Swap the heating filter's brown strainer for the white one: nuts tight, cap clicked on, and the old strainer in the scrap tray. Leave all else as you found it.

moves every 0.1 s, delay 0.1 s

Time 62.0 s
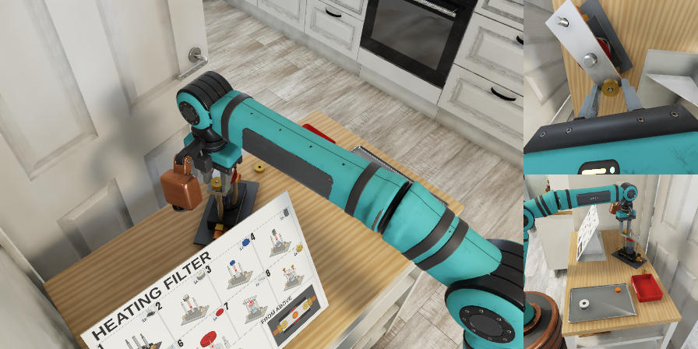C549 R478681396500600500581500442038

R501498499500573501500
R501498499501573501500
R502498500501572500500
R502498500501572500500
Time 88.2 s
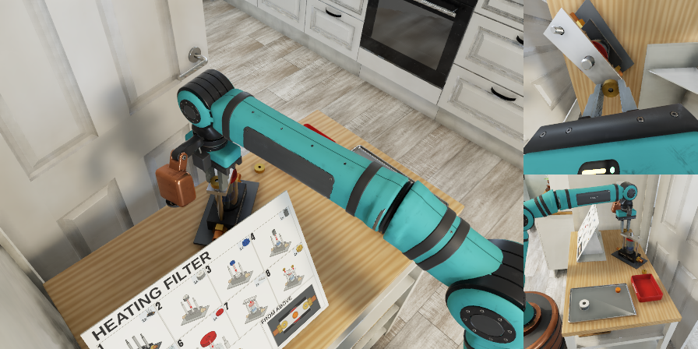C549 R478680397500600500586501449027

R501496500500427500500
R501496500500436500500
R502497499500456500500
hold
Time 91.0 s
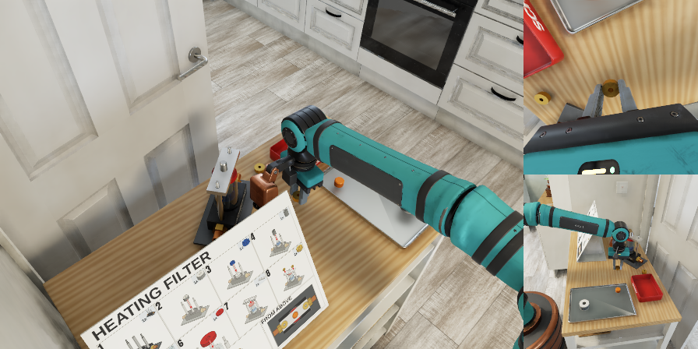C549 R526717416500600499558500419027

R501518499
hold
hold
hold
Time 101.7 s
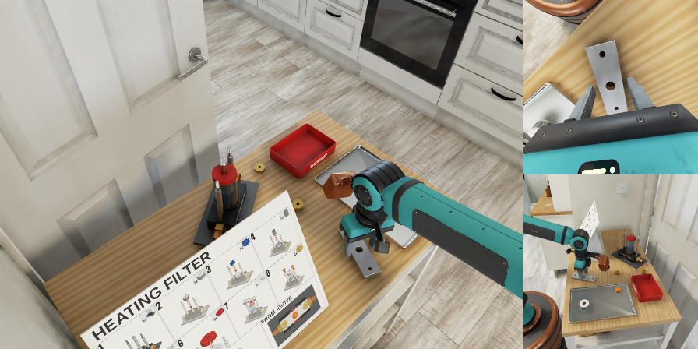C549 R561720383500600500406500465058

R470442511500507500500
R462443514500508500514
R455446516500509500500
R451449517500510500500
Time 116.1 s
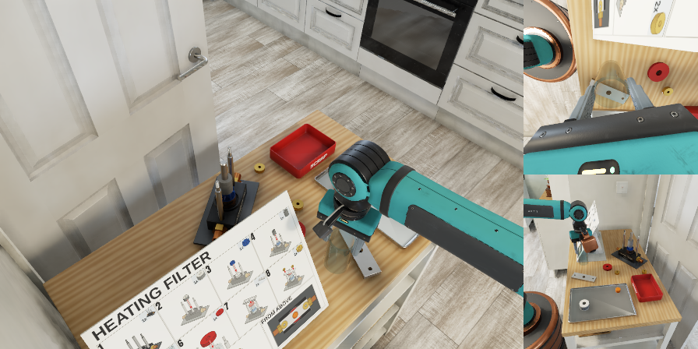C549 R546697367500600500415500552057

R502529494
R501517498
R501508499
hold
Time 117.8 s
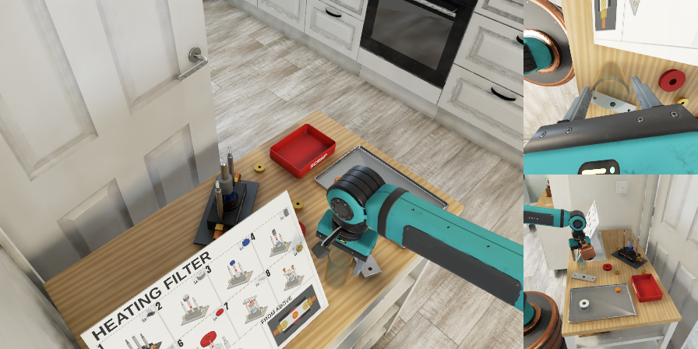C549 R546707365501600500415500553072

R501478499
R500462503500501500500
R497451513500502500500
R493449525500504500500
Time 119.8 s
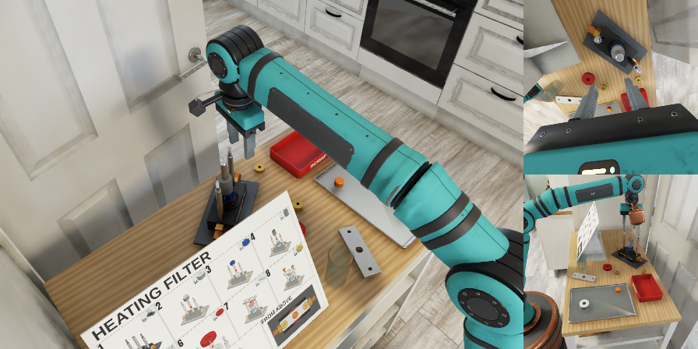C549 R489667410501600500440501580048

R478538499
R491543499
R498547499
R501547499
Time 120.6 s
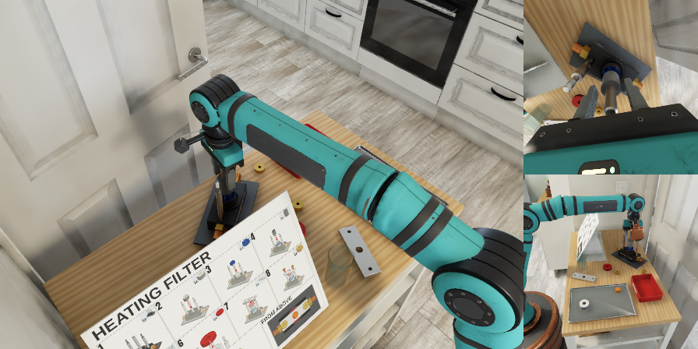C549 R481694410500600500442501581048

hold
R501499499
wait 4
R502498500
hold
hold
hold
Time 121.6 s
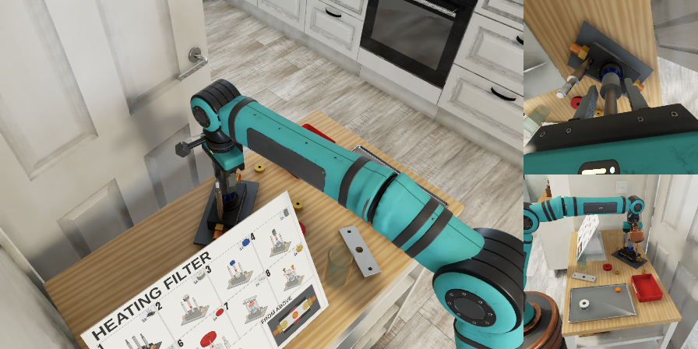C549 R481695410500600500442500581048

R501498499500500500472
hold
hold
hold
R501497500
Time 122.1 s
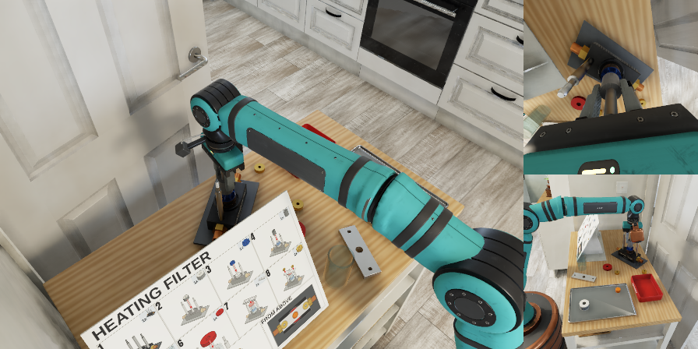C549 R481695410500600500442500581033

R501485500
R501469500
R502450500
R502437499
R502433499
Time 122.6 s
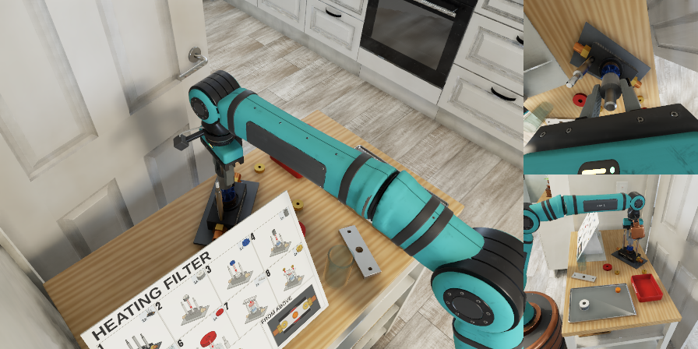C549 R481688410500600500442500581033

R502434499
R510448499500503500500
R520464499500506500500
R537488502500511500500
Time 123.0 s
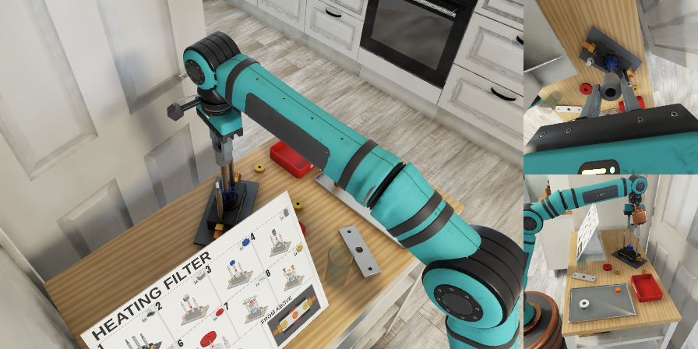C549 R481668410500600500442500582033

R551508506500517500500
R557527513500523500500
R556539520500527500500
R547548526500530500500
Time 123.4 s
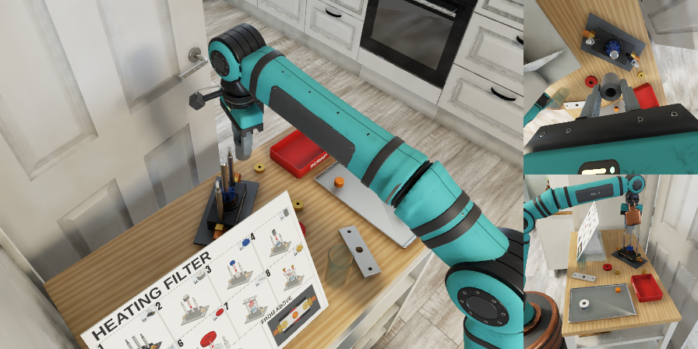C549 R495668412500600500456500590033

R539554530500531499500
R531558533501532499500
R524561533501531499500
R517564531501530500500
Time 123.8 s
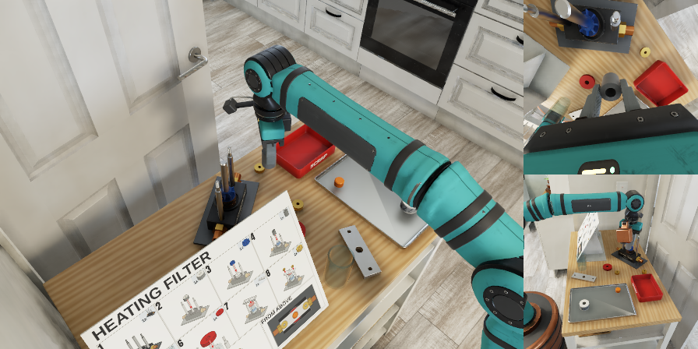C549 R508685421500600499489501599033

R512566528500527500500
R507562521500522500500
R504555514500517500500
R502541507
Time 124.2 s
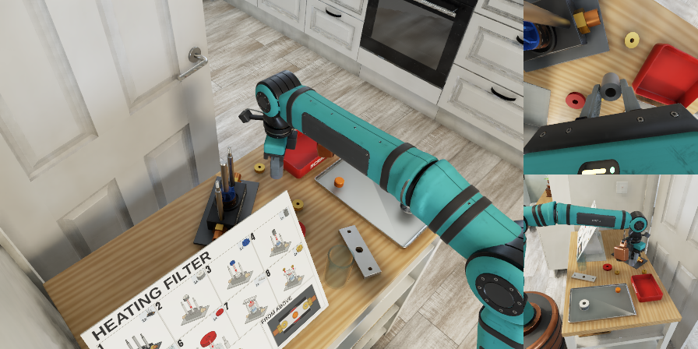C549 R512706431500600500521500598033

R501530502500505500500
R501518500
R501508500500501500500
hold
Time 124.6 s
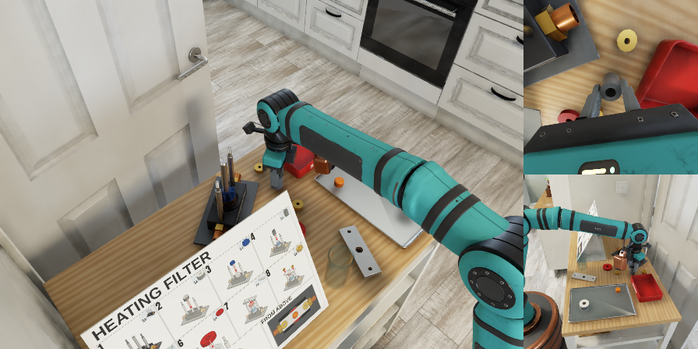C549 R512718433500600500529500596033

hold
hold
R501499499500500500515
hold
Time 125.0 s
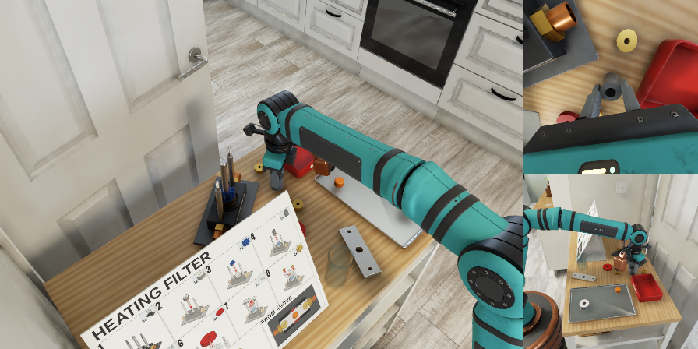C549 R512719433500600500530500595033

hold
hold
R501493499
R501481499
R499466497501499501500
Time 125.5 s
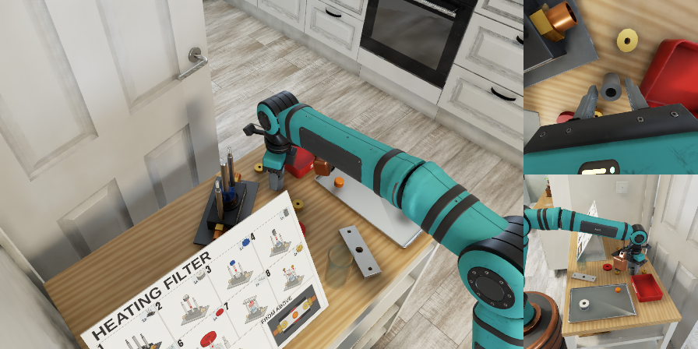C549 R512719433500600500530500595048

R494454492502498505500
R488448485503497510500
R481447476505496515500
R475448469506495518508
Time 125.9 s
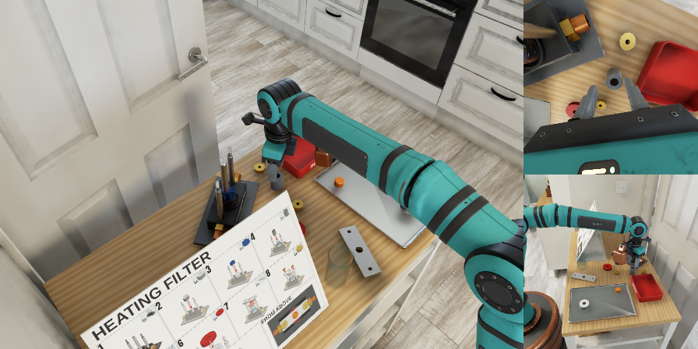C549 R510707431496600501528500596048

R470452464506494520500
R467456461505494521500
R464463460505494520500
R464472462504495518500
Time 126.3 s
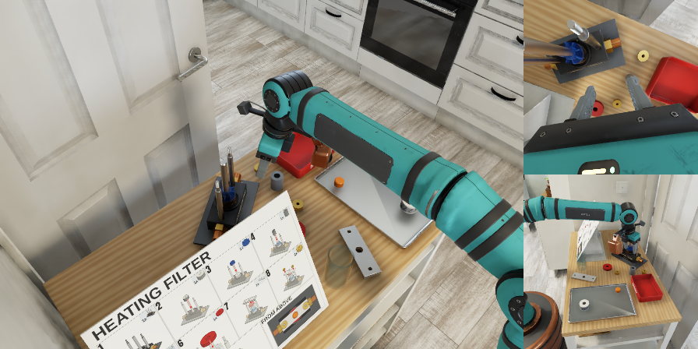C549 R502691420476597506522500597056

R466487469503496514500
R471503479502497510500
R476520490
R480531498500499503500
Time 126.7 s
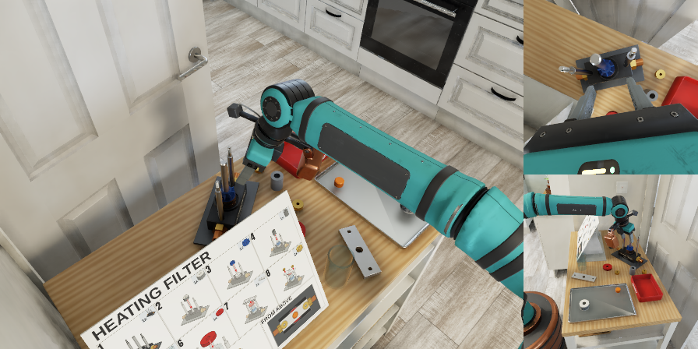C549 R491685410459591508518500598056

R482536502
R483536503
R485532502
R488527502
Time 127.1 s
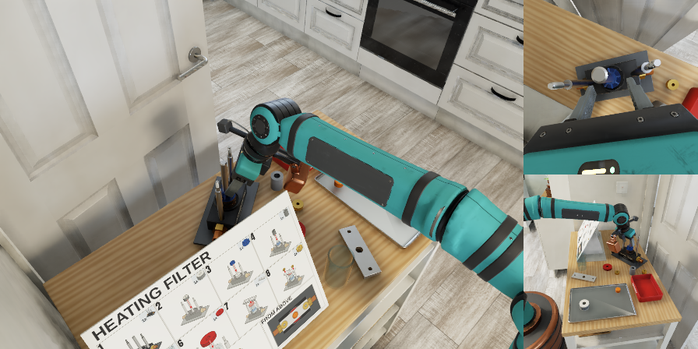C549 R484696409457590507517500599056

R493517501
hold
hold
hold
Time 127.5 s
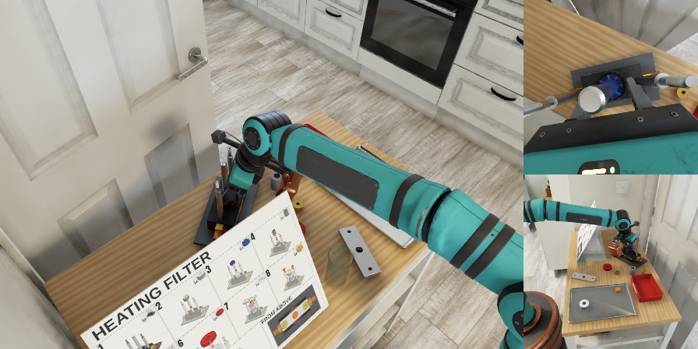C549 R481704410457590507517500599056

hold
R501499500500500500474
hold
hold
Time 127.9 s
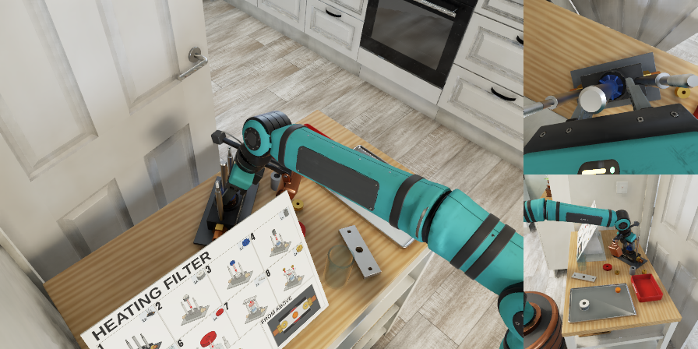C549 R481704410457590507517500599043

R501498499
R501497499
R501488499
R501475500
R501460500
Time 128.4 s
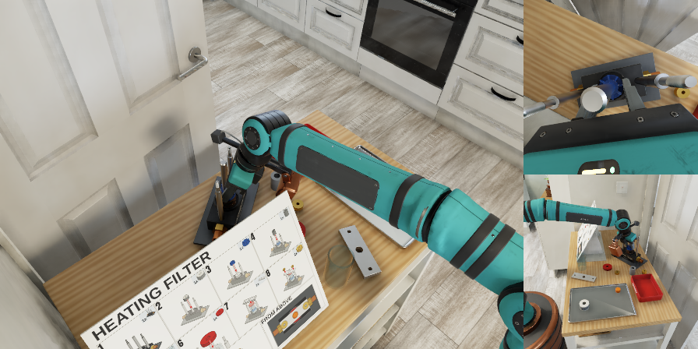C549 R481702410457590507517500599042

R501449500
R501443499
R501440499
R501440499
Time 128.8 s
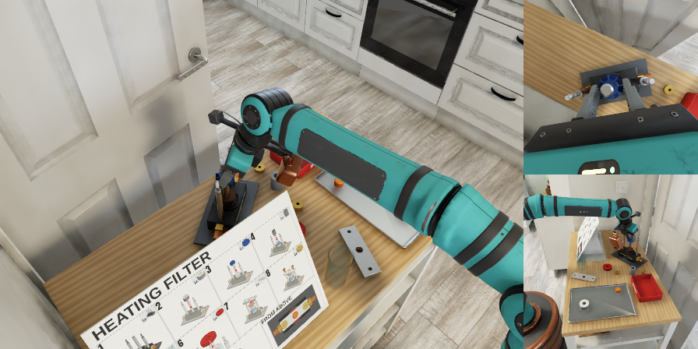C549 R481687410457590507517500599042

R502442500
R507450500
R515461500
R528482499
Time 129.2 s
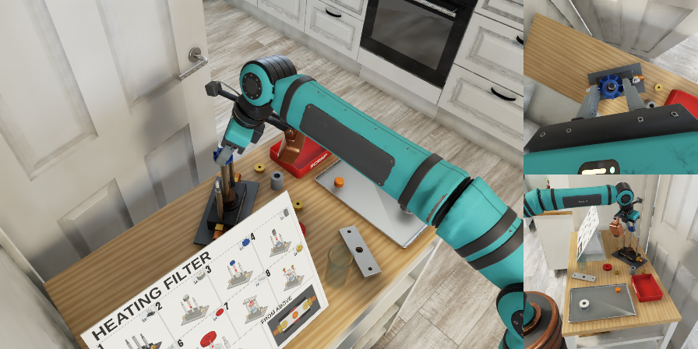C549 R481669410457590507517500599042

R541504499
R548527499
R547543500
R541554500
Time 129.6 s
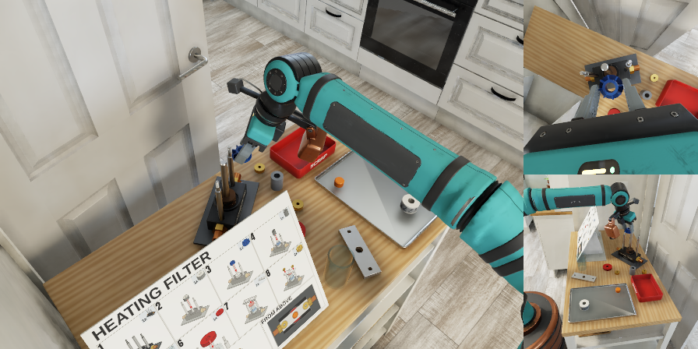C549 R493671410457590507517500599042

R534560500
R528564499
R522566499
R517568499
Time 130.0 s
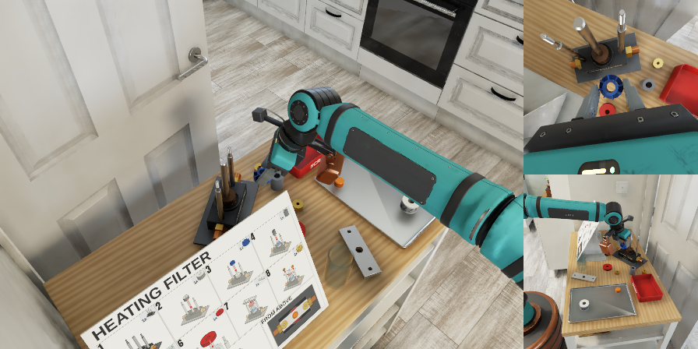C549 R504691411457590507516500599042

R513568500
R509562499
R506553498
R503540498
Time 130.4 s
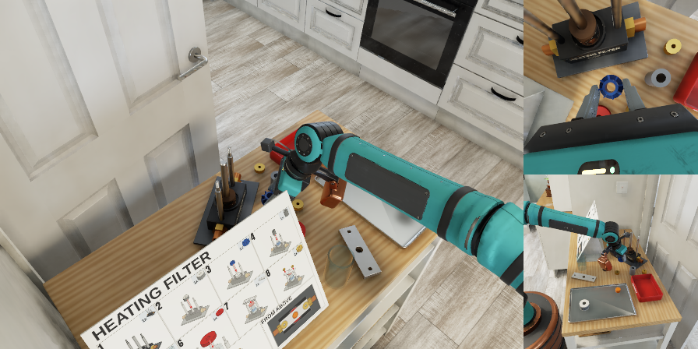C549 R508712411457590507517500599042

R502529499
R501518499
hold
hold
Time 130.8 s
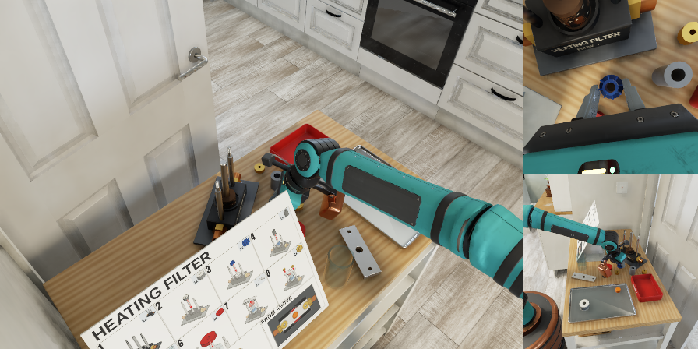C549 R508722411457590507517500599042

hold
hold
R501498500500500500514
hold
hold
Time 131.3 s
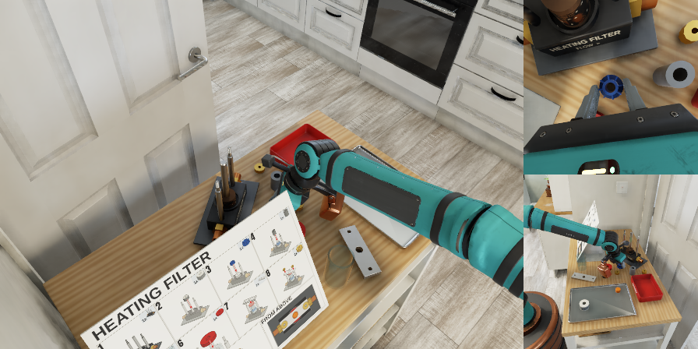C549 R508723411457590507517500599054

R501499499
R502496499
R506487498
R511478497
R515470496
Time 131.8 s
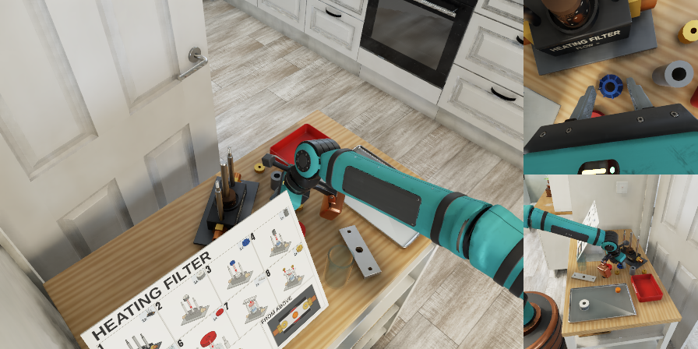C549 R508722411457590507517500599056

R513465496
R504461497
R491455497
R476451497
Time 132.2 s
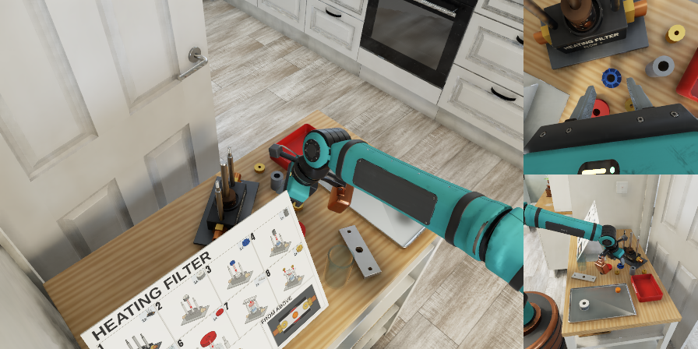C549 R512712410457590507517500599056

R464448497
R455450497
R452459498
R455477499
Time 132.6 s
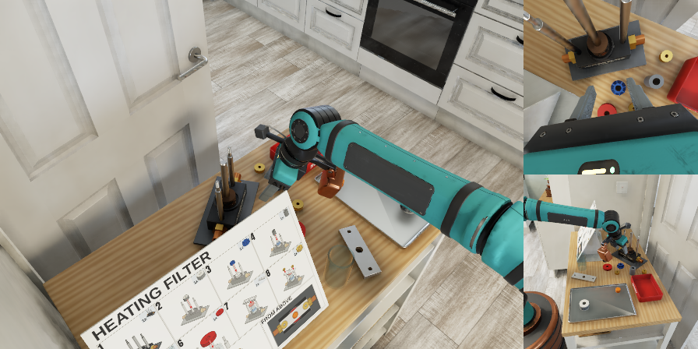C549 R503696409458590507517500599056

R462497501
R471517502
R477528503
R481535502
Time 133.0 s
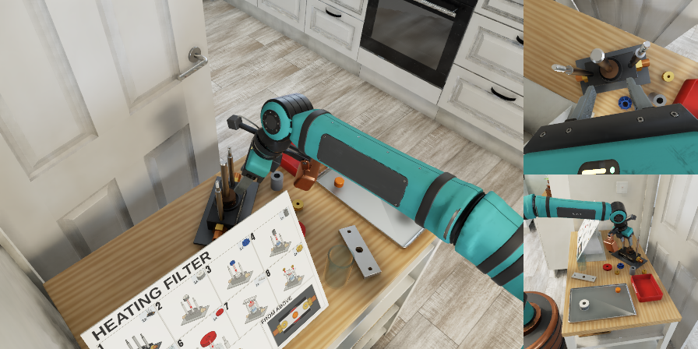C549 R489692409458590507517500599056

R483536503
R485533502
R488527502
R493516501
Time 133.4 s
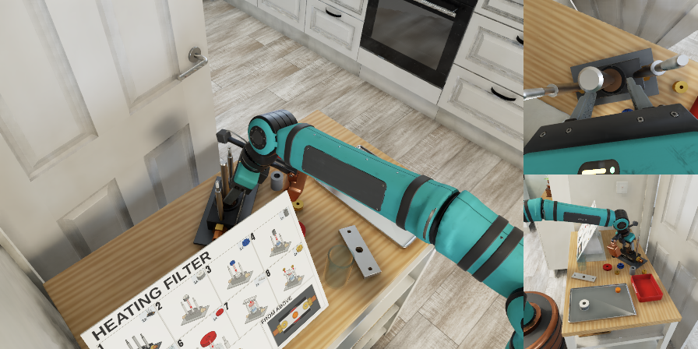C549 R483704409457590507517500599056

R497507500
hold
hold
hold
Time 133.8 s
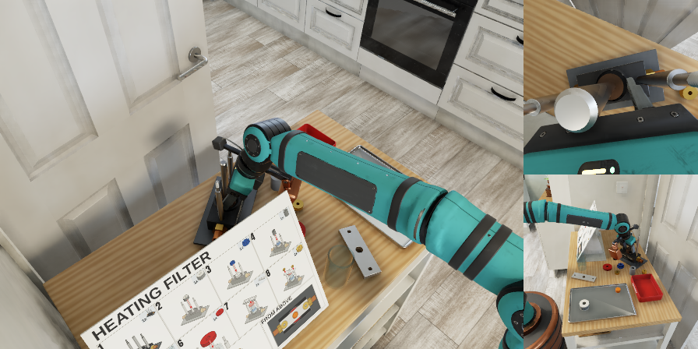C549 R481708410457590507517500599056

R501498500500500500474
hold
hold
hold
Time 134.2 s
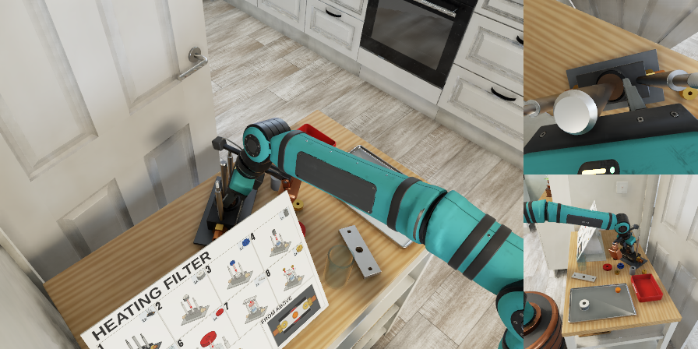C549 R481708410457590507517500599043

R502497499
R502485499
R501469499
R501450500
R501437500
R501431500
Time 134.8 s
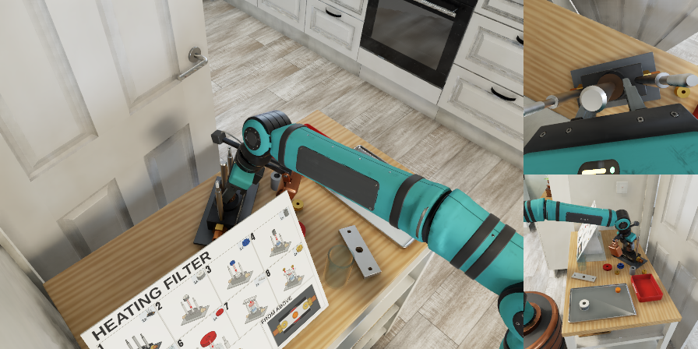C549 R481701410457590507517500599043

R501429499
R501431499
R502434500
R507447506500501501500
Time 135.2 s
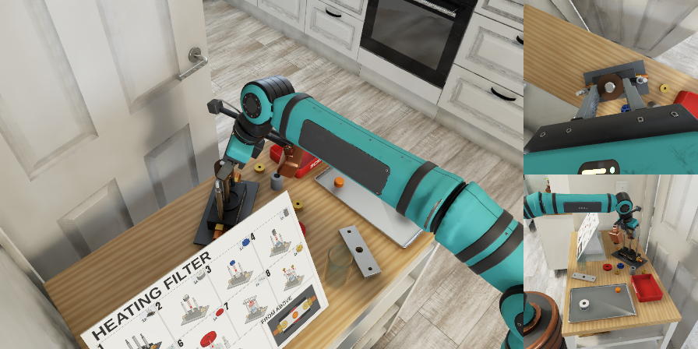C549 R481679410458590507517500599043

R515463513
R527483526500503501500
R539499538500505500500
R547511546500507500500
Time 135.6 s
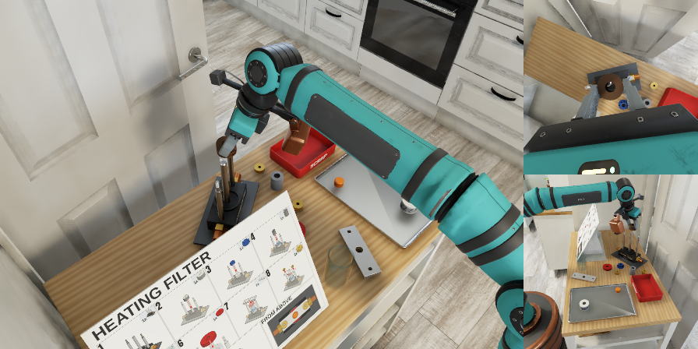C549 R484666413457590508518500598043

R550519549500508500500
R550525548501509500500
R549529547501509500500
R548532546501510499500
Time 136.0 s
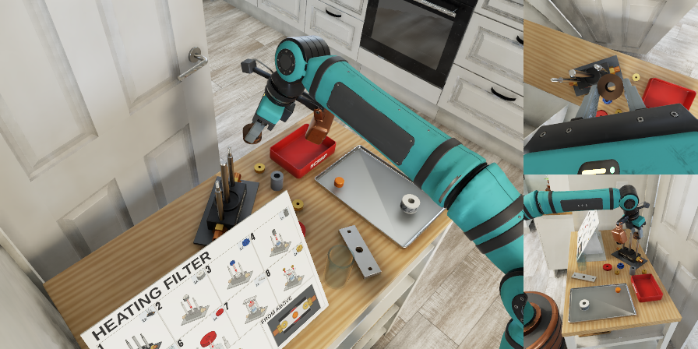C549 R498671429457590511526501597043

R547535545500510499500
R545539544500510499500
R543542542500510500500
R541546540501510500500
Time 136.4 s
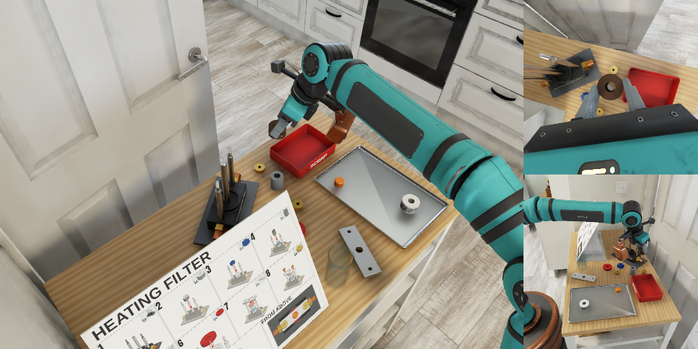C549 R513682444459590515536501593043

R539549537501510500500
R535554533501509499500
R530558528500508499500
R522556521500506499500
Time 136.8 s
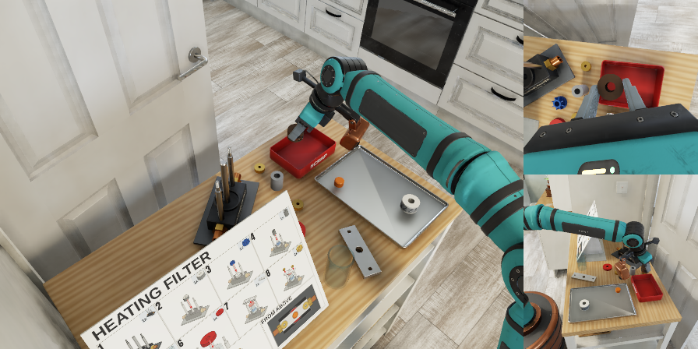C549 R525698457461590520545500589043

R514551513500505500500
R508540506
R504529501
R501518500
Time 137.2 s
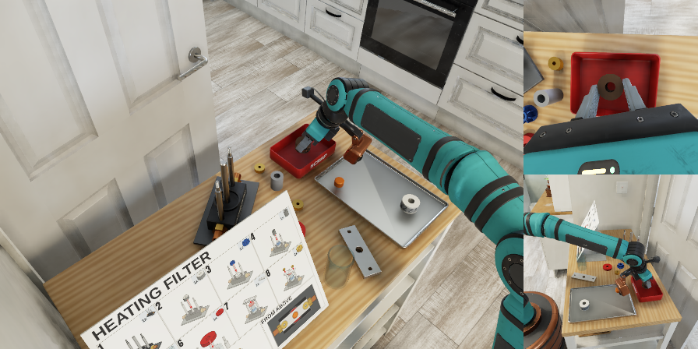C549 R531715463462590522551500586043

hold
R500502499
hold
hold
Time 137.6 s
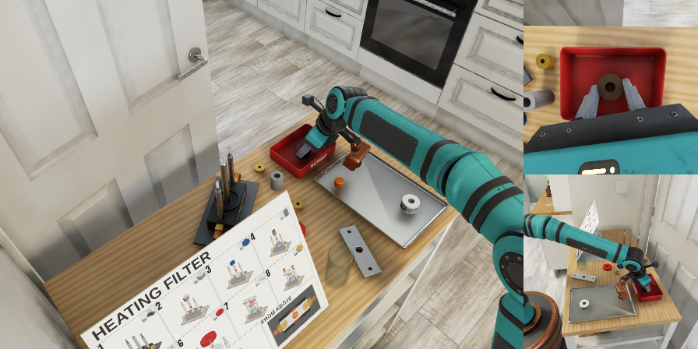C549 R531720463462590522551500586043

hold
hold
R499499499
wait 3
R500499499500500500513
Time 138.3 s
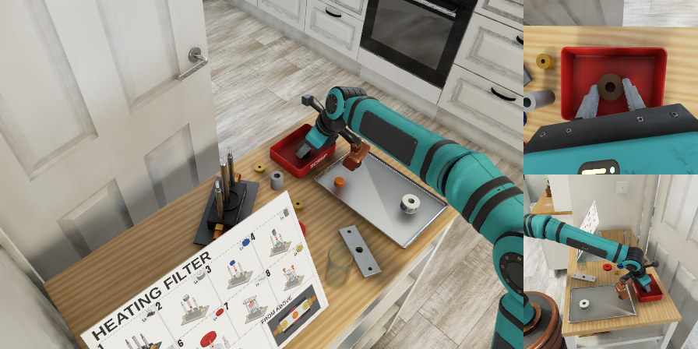C549 R531720463462590522551500586043

hold
R501498499
R503492497
R507483495
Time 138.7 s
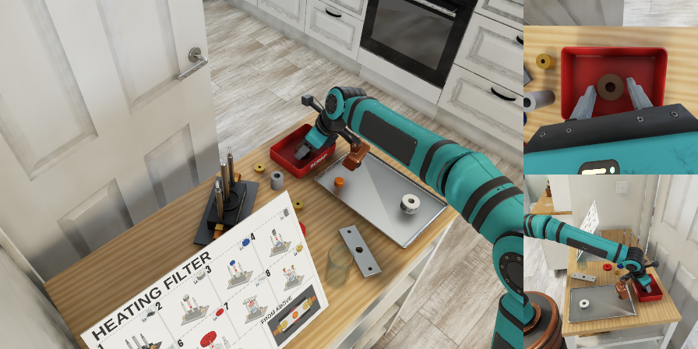C549 R531720463462590522551500586056

R510474493
R514467491
R521466486500499500500
R531468479500498500500
